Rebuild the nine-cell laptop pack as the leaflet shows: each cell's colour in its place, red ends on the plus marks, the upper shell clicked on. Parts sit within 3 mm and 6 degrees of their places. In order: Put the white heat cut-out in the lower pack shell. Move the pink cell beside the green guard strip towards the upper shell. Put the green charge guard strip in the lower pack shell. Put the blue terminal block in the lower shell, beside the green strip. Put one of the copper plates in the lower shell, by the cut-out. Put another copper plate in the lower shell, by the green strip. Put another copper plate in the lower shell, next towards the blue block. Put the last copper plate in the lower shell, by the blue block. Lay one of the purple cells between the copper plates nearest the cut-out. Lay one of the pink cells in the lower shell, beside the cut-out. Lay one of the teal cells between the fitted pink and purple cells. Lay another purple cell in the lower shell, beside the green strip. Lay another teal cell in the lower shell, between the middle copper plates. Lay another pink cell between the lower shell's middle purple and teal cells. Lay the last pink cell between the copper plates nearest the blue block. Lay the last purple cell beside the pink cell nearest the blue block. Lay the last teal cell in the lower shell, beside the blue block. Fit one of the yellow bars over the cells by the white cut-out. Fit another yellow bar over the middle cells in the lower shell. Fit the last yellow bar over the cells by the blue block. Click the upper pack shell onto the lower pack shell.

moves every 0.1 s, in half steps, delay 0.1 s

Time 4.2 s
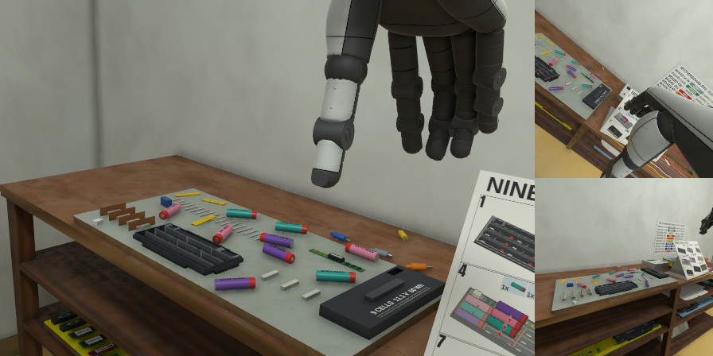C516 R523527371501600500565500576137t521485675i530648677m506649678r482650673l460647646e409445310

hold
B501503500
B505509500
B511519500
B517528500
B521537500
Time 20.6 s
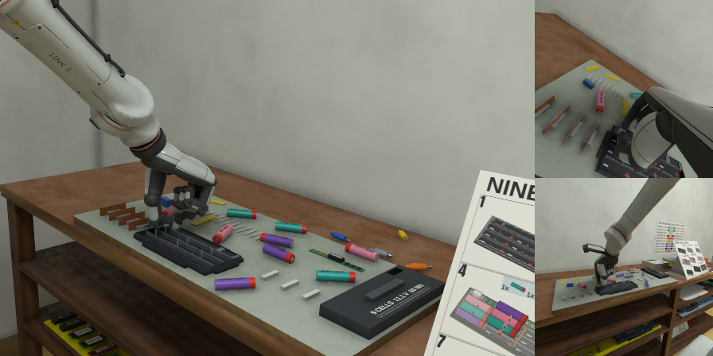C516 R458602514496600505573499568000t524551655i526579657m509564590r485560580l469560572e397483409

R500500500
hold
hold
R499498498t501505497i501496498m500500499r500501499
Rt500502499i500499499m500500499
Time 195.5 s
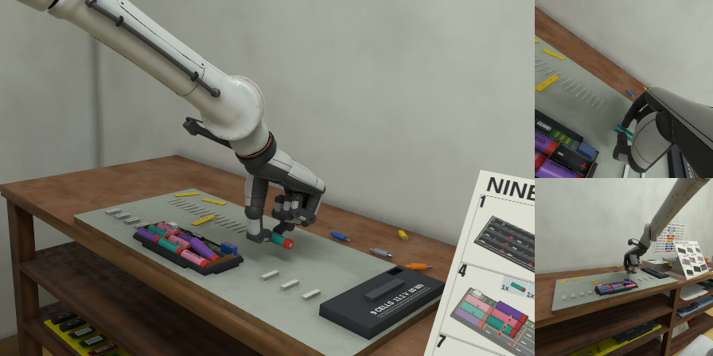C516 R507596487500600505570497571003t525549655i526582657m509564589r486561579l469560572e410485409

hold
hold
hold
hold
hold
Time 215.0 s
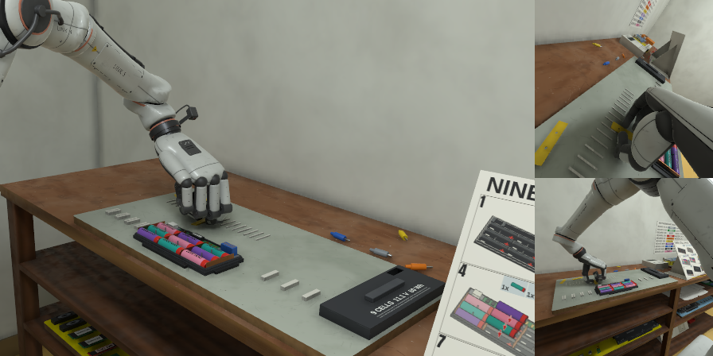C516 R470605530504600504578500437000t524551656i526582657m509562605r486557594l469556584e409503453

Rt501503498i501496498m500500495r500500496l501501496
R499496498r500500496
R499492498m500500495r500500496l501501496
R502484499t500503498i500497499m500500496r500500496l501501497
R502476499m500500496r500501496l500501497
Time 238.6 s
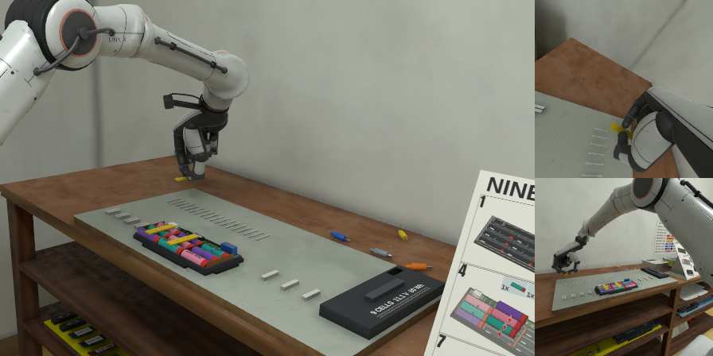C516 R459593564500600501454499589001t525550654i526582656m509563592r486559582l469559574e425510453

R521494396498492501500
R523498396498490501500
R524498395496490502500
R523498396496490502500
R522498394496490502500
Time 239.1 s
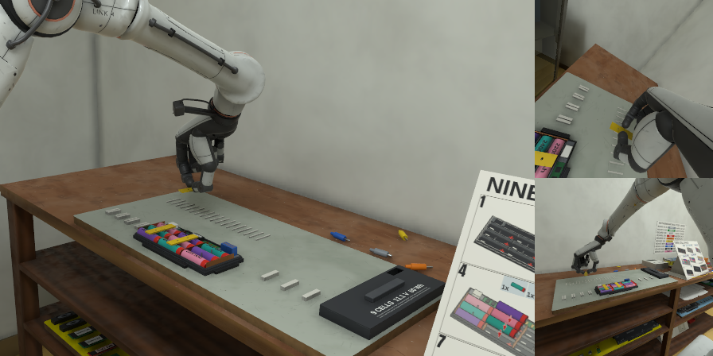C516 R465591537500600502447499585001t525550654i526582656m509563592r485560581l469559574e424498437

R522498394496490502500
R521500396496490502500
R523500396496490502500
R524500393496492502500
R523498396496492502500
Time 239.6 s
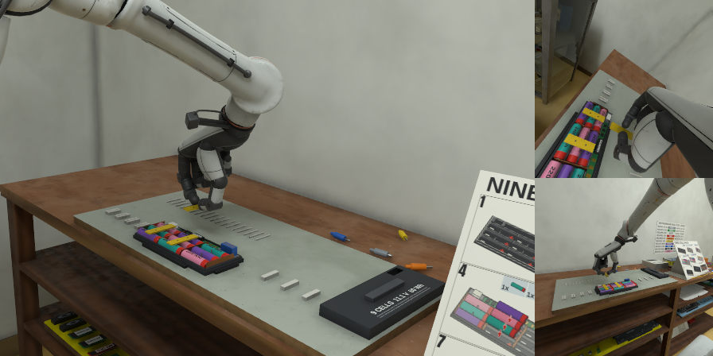C516 R471591510500600502440499580001t525550654i526582656m509563592r485560581l469559574e422492425

R523502396496490502500
R522516403496490502500
R518530409496492500500
R512534434496494500500
R507528459498496501500
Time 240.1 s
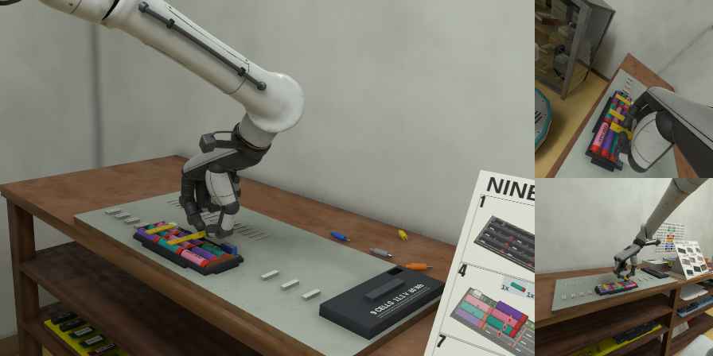C516 R477596484500600501434499575001t525550654i526582656m509563592r485560581l469559574e421489416

R503516483
R501506493
Rt499503499i501496498
hold
hold
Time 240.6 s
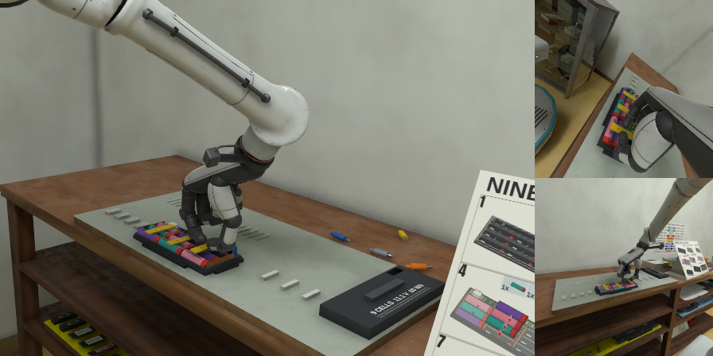C516 R477599481499600501433499574001t524550655i526582656m509563592r485560581l469559574e423490415

hold
hold
R497500499
hold
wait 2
R500502500497508499500
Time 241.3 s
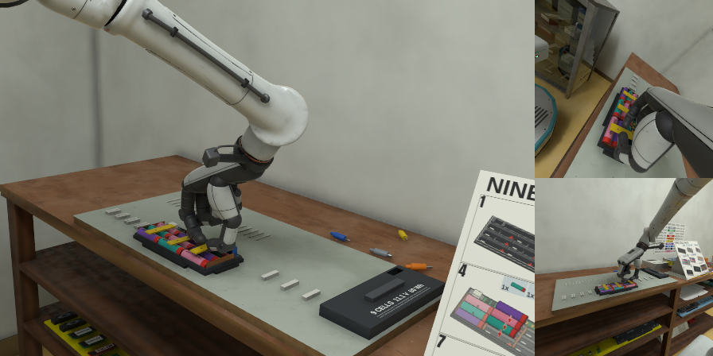C516 R477599481499600501433499574001t524550655i526582656m509563592r485560581l469559574e423490415

R502506499497516499500
R500506500
R499504498
hold
R501500497
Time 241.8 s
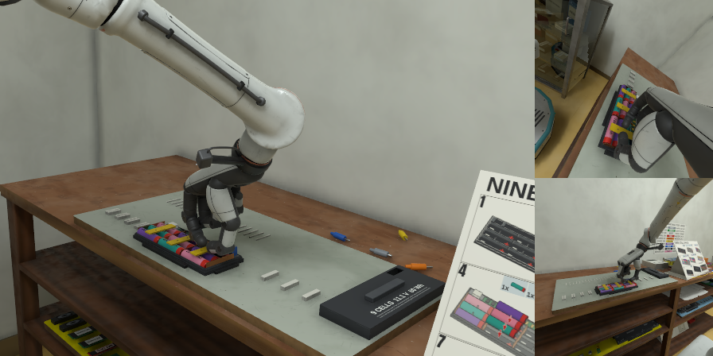C516 R478600481500600499438500579001t524550655i526582656m509563592r485560581l469559574e422489415

hold
R502500499500502500500
R498500501
R496500502
R496498500
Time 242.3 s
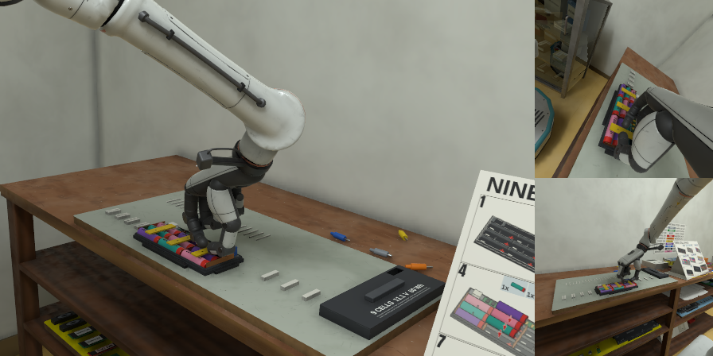C516 R478601481500600499439500579001t524550655i526582656m509563592r485560581l469559574e422489415

R496498495
R497498495
R500498496
R501500497
R500500500
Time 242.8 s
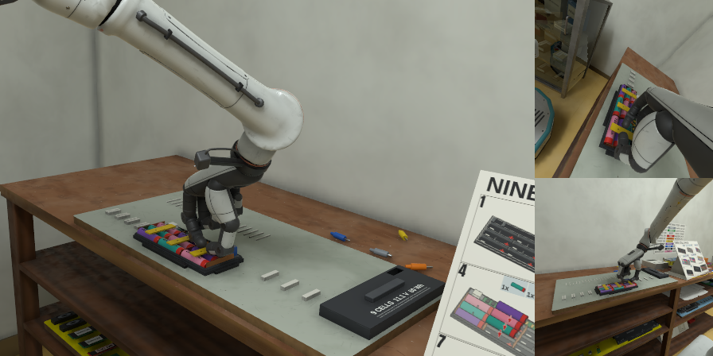C516 R477601481500600499439500579001t523550655i526582656m509563592r485560581l469559574e422489415

hold
R500500500t502504499
hold
hold
Rt501503499i500498499
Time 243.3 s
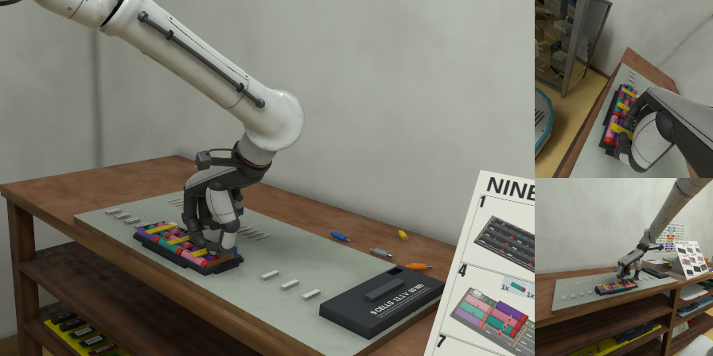C516 R478601481500600499439500579001t524550655i526582656m509563592r485560581l469559574e422489415

Rt500501500i500499500
Rt500499500i500501500
Rt500498500i500502500
Rt500497500i500503500
R497498499t500494499i499506500m500499505r500499502l501498503
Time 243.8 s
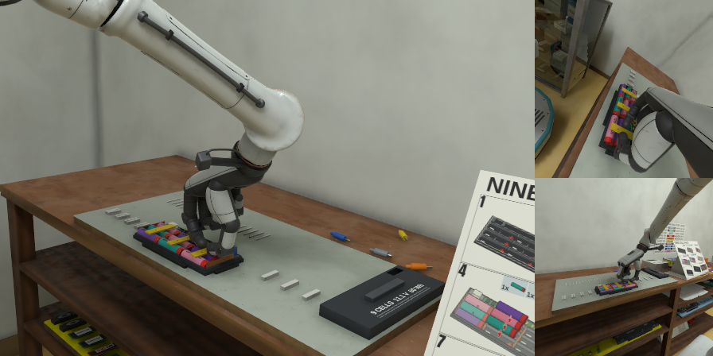C516 R478601481500600499439500579002t524549655i526582656m509563592r485560581l469559574e422489415

Ri499506500m500499508l501498505
Rm500499510r500498509l500499505
Rm499500508l500499503
Rr500499506l500500502
Rm500500503r500500503l501500502
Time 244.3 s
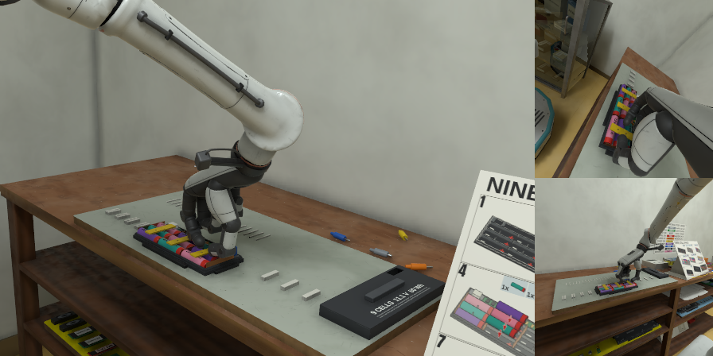C516 R477601481500600499439500579011t524544654i525589656m509562602r486557589l469557579e422489415

R499496498r500500503l501500502
R499494498m500500501l501500502
R500486500l500500502
R500476500r500500501l500500502
R499464498
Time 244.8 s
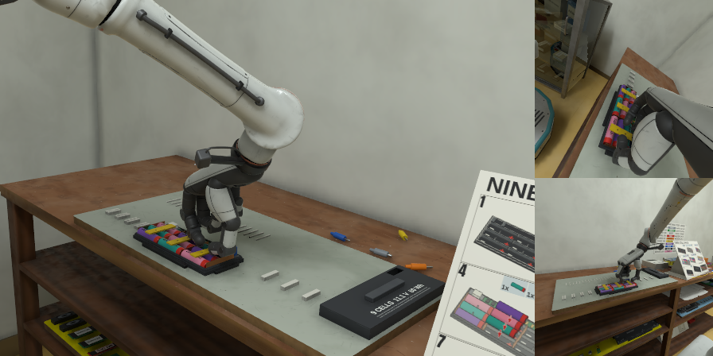C516 R478600481500600499439500579011t524543654i525590656m509561605r486557593l469556582e421489414

R500458500500502500500l501499501
R504468505500514500500l501499501
R510482511500530500500
R513486518500548500500
R518484523502564499500
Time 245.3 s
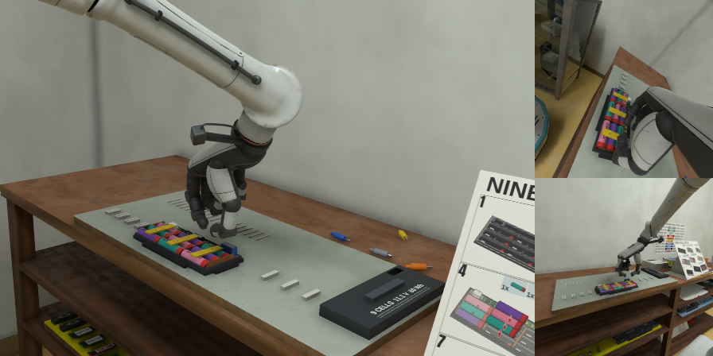C516 R479592482500600499448500586011t524543654i525590656m509561605r486557594l470555584e417487412

R519482524501570497500
R519480524501572497500
R519480524501570497500
R518482523500568496500
R515484522502560495500
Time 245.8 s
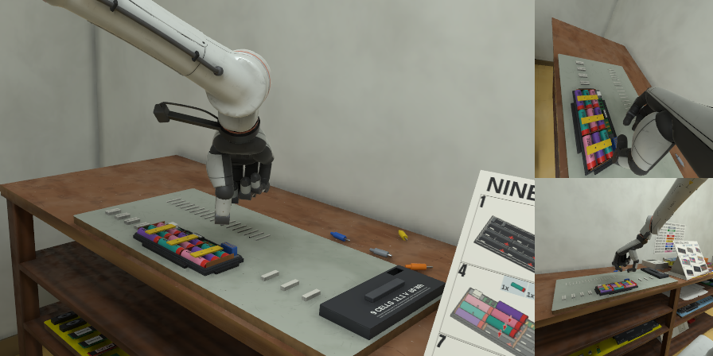C516 R484588489498600499509501600011t524543654i525590656m509561605r486557594l470555584e406484407

R512486521502552495500
R509490514500536496500
R507490510500522496500
R504494503501510497500
hold
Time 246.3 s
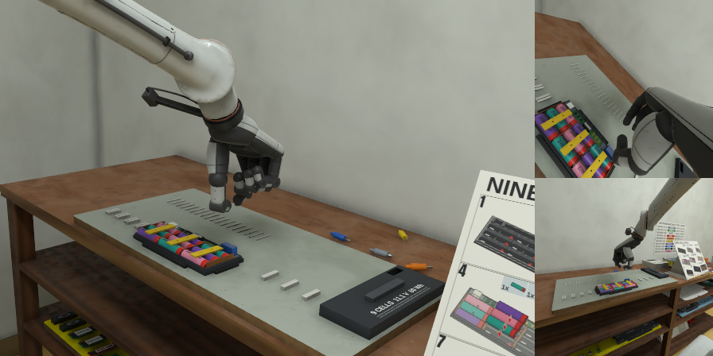C516 R487584493500600500548500588011t524543654i525590656m509561605r486557594l470555584e399482404

hold
R483510493499508498500
R465522484500516500500
R453532476502520499500
R448536474501524497500
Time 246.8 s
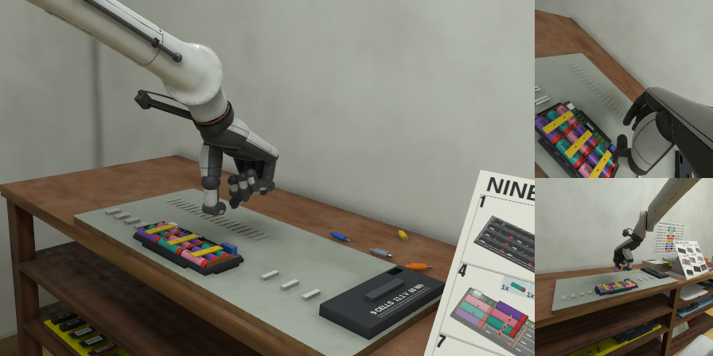C516 R484587492500600500555500584011t524543654i525590656m509561605r486557594l470555584e396482402

R448538474499524498500
R456530479500518500500
R471520485498512501500
R482514491498508501500
R491520495
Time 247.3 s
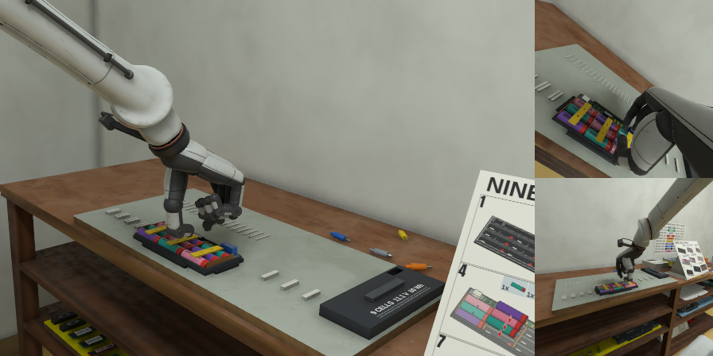C516 R472595486501600501569498572011t524543654i525590656m509561605r486557594l470555584e388482395

R496528497500502500500
R499524498
R501518497
hold
R501502497
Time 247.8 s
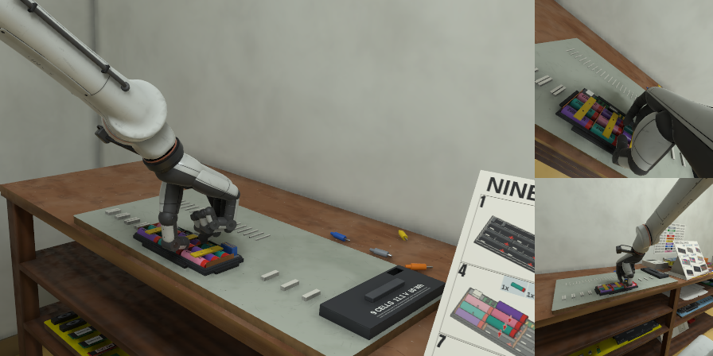C516 R471601486501600501570499571011t524543654i525589656m509561605r486557594l470555584e390482397

R501502497t501500501
R503502496i500501501
Ri499501501
hold
R499498498
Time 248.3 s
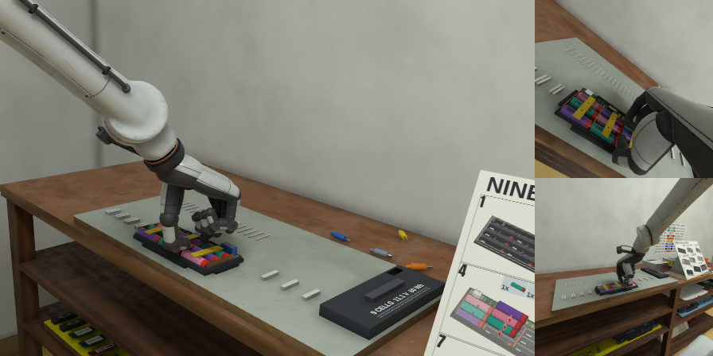C516 R472601486501600501570499571011t524544654i525589656m509561605r486557594l470555584e390482397

R499490498
R500476500i499500501
R503464496i500499500
R506472486
R511486472
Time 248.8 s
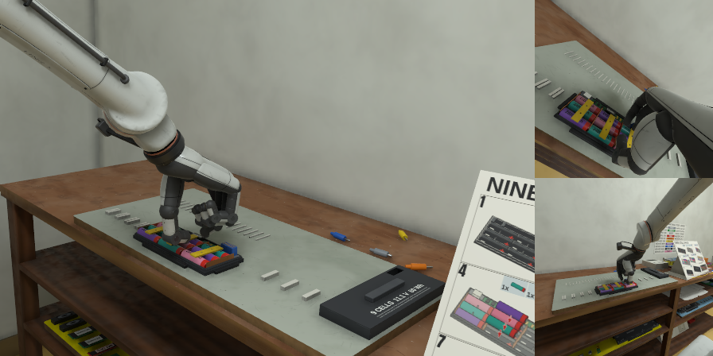C516 R472597485501600501570499571011t525543655i524590657m509561605r486557594l470555584e388482395

R518492455
R526490443
R529488437
R528488435
R522490449
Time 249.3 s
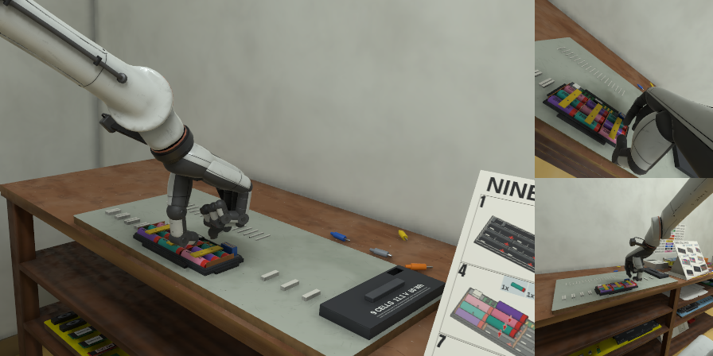C516 R477593473501600501570498571011t525543655i525590657m509561605r486557594l470555584e382482392

R515494466
R507498483
hold
hold
hold
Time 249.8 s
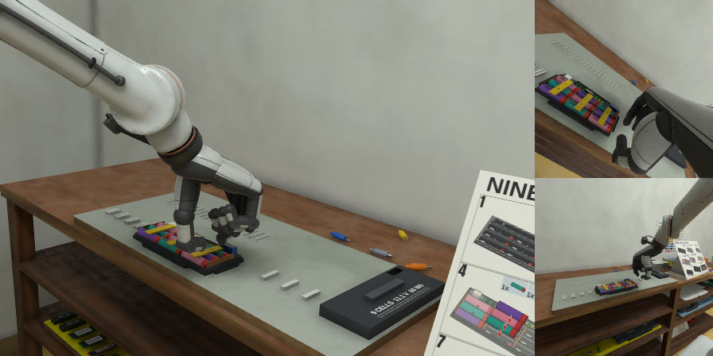C516 R480592465501600501570498571011t525543655i525590657m509561605r486557594l470555584e380483392

hold
R515500495500510500500
R531498491500520500500
R548498488500530500500
R557498485500538500500
